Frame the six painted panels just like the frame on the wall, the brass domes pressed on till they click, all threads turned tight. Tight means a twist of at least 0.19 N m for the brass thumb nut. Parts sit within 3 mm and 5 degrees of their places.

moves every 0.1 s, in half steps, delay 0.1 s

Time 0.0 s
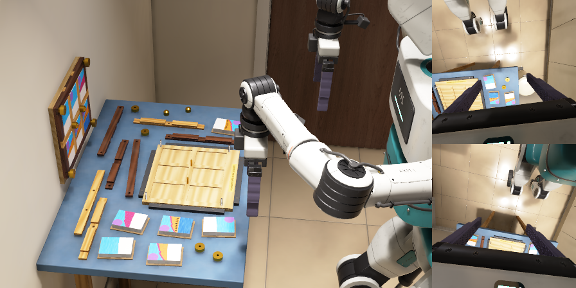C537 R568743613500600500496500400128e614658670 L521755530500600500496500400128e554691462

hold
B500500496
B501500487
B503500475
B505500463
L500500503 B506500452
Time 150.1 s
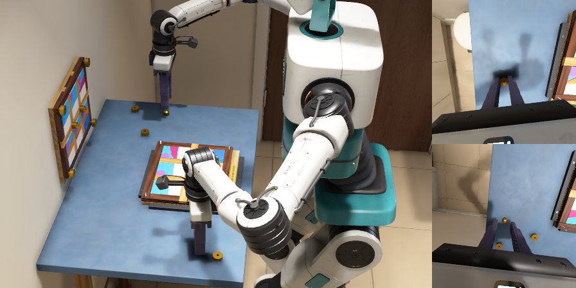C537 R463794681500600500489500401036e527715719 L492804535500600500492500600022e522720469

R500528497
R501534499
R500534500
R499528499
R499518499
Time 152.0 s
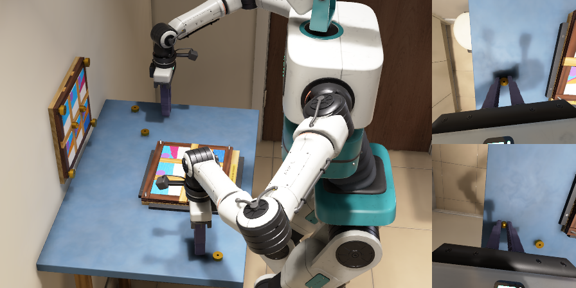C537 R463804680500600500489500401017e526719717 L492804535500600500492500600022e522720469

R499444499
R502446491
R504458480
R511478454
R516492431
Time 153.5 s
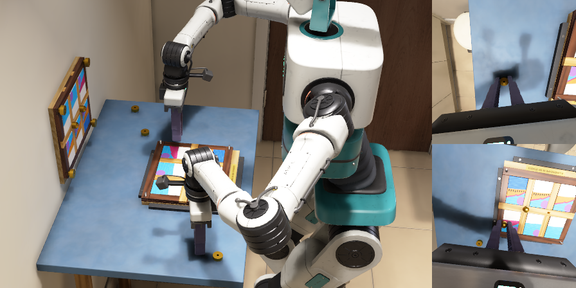C537 R475791627500600500489500401017e506717695 L492804535500600500492500600022e522720469

R522510402
R522512405
R519510415
R515508428
R511506454
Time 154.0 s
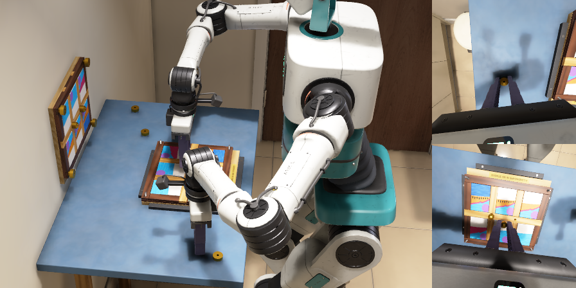C537 R481793601500600501489501401017e498720674 L492804535500600500492500600022e522720469

R506504478
R501500493
hold
hold
hold
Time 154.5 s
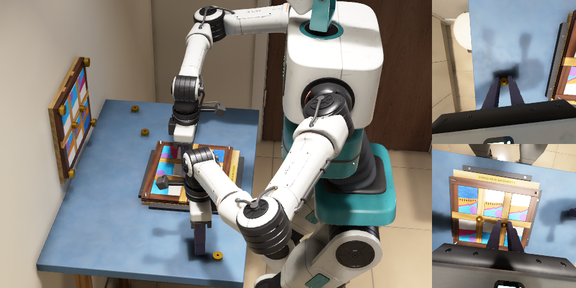C537 R482794594500600500489500401017e497721668 L491804535500600500492500600022e522720469

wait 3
R500506500
R500512497
R500512497
R500508500
hold
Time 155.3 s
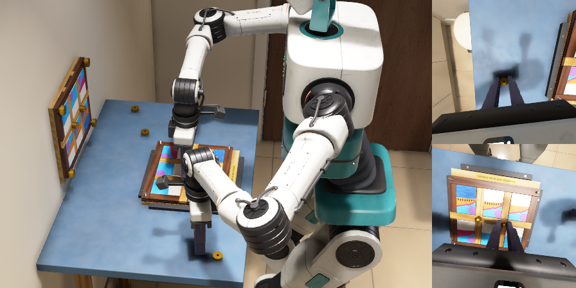C537 R482796594500600500489500401017e497722668 L492804535500600500492500600022e522720469

R500502500
R501502499
hold
R501502501
hold
R500504500
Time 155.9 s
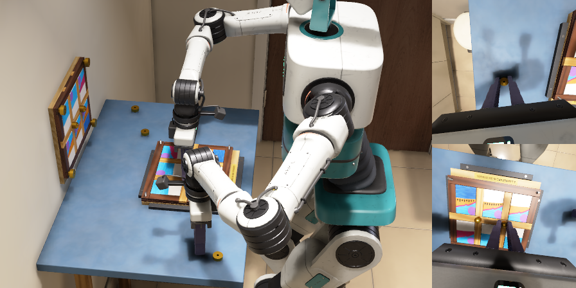C537 R482797594500600500489500401017e497722668 L492804535500600500492500600022e522720469

R499508499
R500508500
R500504500
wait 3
R500500500500500500510
R500500500500500500508
hold
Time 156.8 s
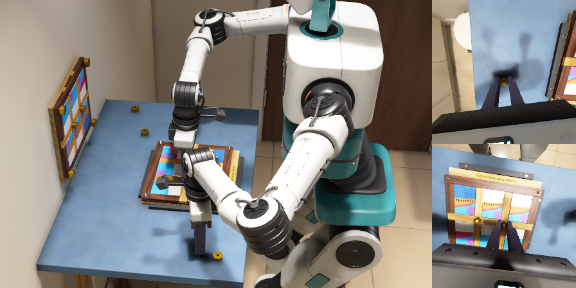C537 R482798594500600500489500401017e497723668 L492804535500600500492500600022e522720469

hold
hold
hold
R500498500
R500494500
R500490500
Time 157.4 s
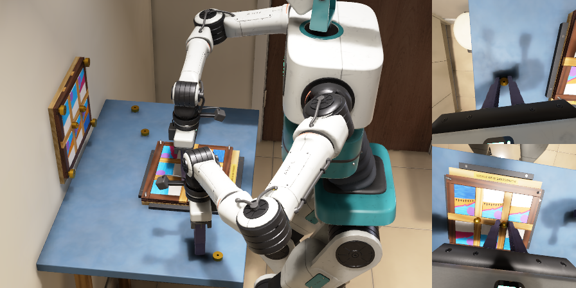C537 R482798594500600500489500401025e497723668 L492804535500600500492500600022e522720469

R500486500
R499486501500500500475
R500490503
R501494501
hold
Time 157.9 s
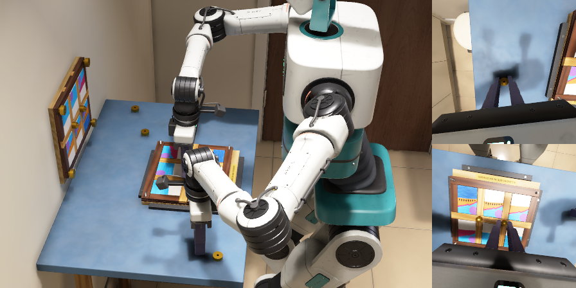C537 R482795594500600500489500401008e497721668 L492804535500600500492500600022e522720469

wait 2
R499502499
R499508499
R500514500
R501516501
R501520501
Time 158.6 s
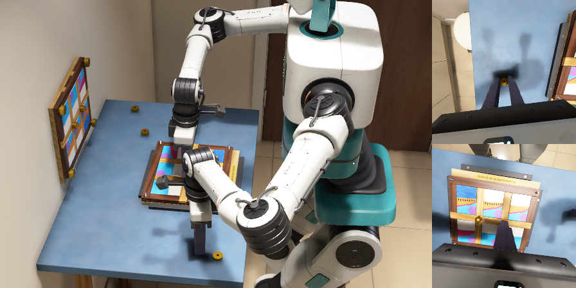C537 R482796594500600500489500401000e497722668 L492804535500600500492500600022e522720469

R500524503
R500528503
R500528503
R500530503
hold
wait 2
